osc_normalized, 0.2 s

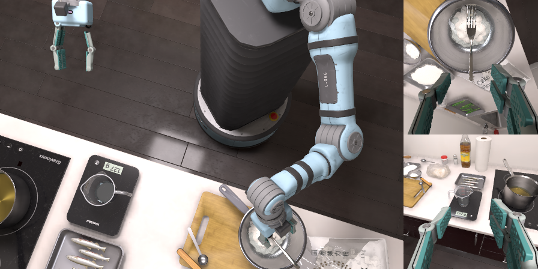R 590 -3 330, 45 74 -50, 85 -52 0, 60. L 329 596 207, -8 42 -90, -98 -18 0, 60. Camera 493 493 1189, -11 -21 -97, -89 46 0

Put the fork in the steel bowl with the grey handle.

done
